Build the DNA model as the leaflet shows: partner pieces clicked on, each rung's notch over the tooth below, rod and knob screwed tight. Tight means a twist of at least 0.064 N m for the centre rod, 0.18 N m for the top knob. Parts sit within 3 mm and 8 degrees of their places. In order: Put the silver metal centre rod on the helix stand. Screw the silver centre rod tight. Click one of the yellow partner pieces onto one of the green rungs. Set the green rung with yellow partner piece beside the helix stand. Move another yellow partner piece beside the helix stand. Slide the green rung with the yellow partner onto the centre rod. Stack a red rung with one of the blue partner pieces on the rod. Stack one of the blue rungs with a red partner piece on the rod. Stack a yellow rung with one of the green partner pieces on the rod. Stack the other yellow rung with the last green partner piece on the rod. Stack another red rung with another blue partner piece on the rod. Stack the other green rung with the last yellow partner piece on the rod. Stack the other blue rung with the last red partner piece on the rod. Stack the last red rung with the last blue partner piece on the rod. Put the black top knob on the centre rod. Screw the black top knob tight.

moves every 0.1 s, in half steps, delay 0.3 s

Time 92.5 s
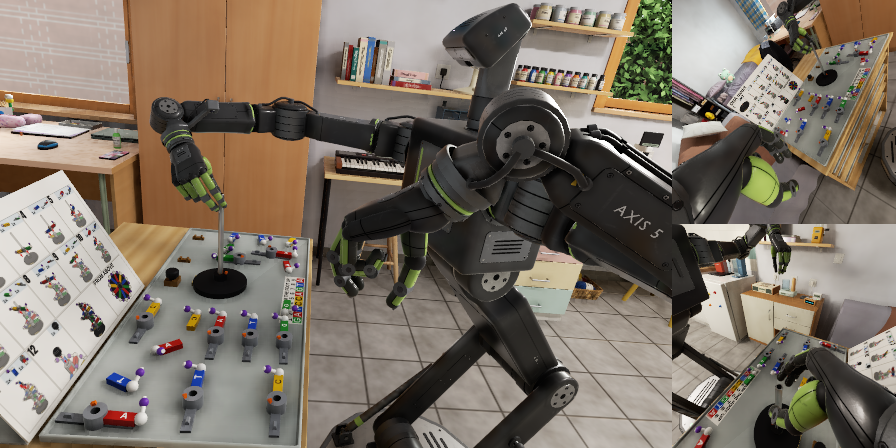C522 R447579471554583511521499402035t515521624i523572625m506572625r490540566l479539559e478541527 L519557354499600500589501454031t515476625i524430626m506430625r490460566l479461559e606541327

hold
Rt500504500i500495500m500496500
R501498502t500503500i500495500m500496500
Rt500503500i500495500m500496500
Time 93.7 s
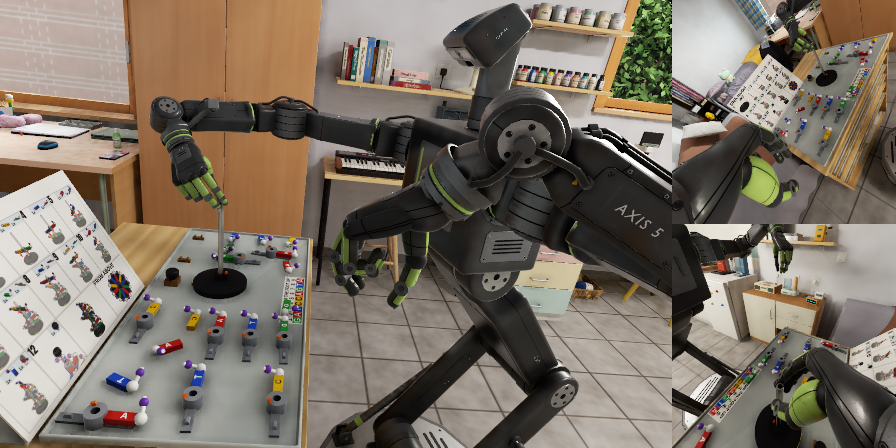C522 R447579472554583512522500402013t515531624i524558626m506560625r490540566l479539559e478540526 L520557355499600500589501454031t515476625i524430626m506430625r490460566l479461559e606541327

Rt500504499i499498499m500499499
Rt501516496i498492497m499494496r500501498l500500499
Rt503528490i497486495m499488493r500500497l501500497
Rt504533484i497481492m499484490r500500497
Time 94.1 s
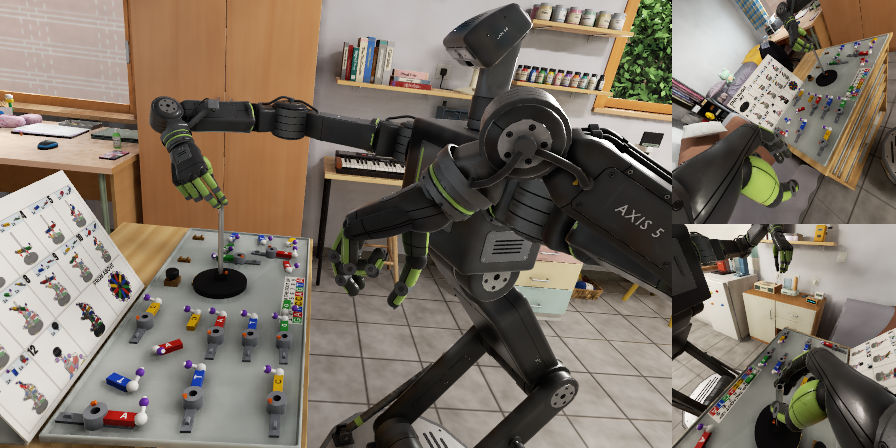C522 R447579472554584512522500402014t515528624i524558625m507556626r490540566l479539559e478540526 L520557355499600500589501454031t515476625i524430626m506430625r490460566l479461559e606541327

Rt504530485m499483490r500500497l501501497
R499498504500502500500t505530486m500482490r500500497
R499498504500514500500t506529486i492487494m503481490r500500497l500500498
R501498504500530500500t505529485i491485493m502480489r500500497l500500498
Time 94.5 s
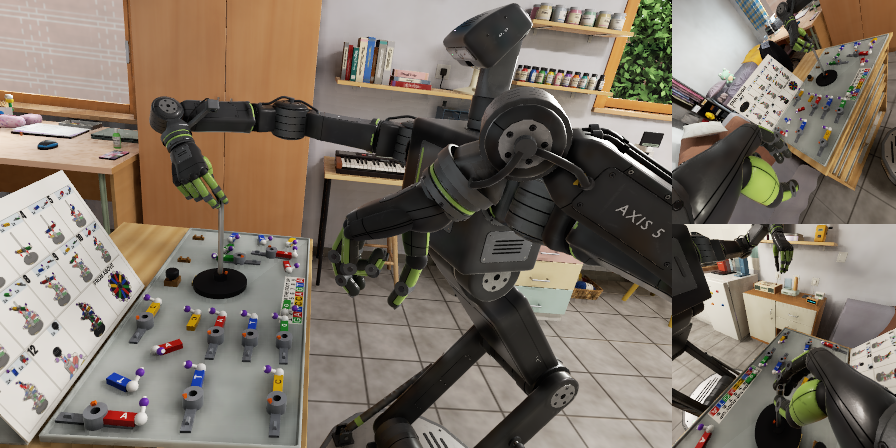C522 R448579472554583512522500402001t514537622i526552624m503555624r490540563l479539557e478540526 L520557355499600500589501454031t515476625i524430626m506430625r490460566l479461559e606541327

R502498507500536500500t504528486i492480491l500500498
R504498507500538498500i494477489r500501497l500501498
R504498507500538498500
R502498507500538500500
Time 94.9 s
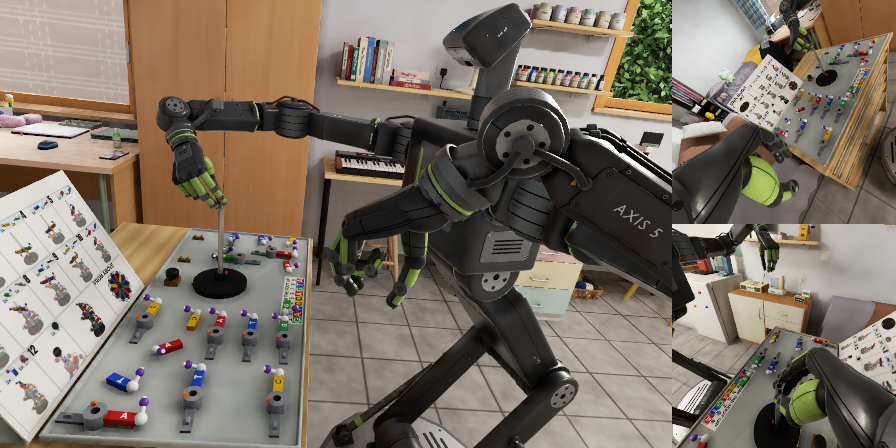C522 R447580472554584503507500400002t515539622i527555626m506556626r491540559l479540554e479540532 L519557355499600500589501454031t515476625i524430626m506430625r490460566l479461559e606541327

R502500507500538500500t509527487m498478487r499501499l500501499e526490552
R502500507500538500500
R502500507500538498500
R503500505499538498500t511527487i494478489m498477486r500502499
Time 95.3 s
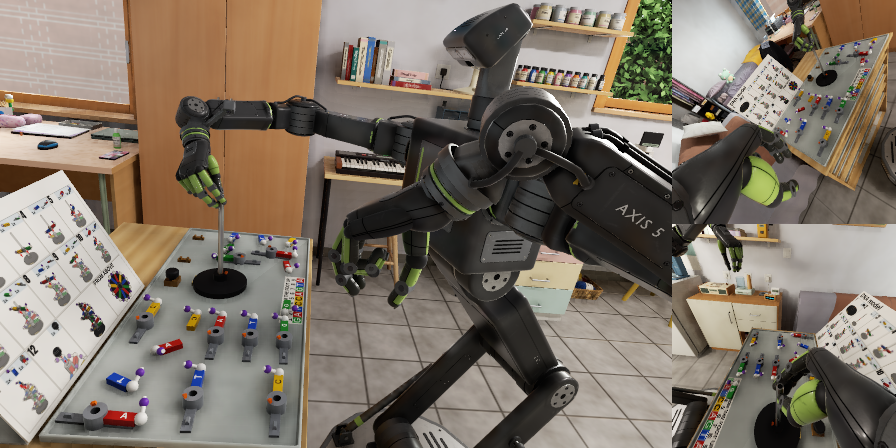C522 R447579472553584488478500402001t511540621i525554626m506557626r491541557l479541552e484540545 L520557355499600500589501454031t515476625i524430626m506430625r490460566l479461559e606541327

R503500505498538500500
R505498505500536500500
R503500505500524500500
R501500502
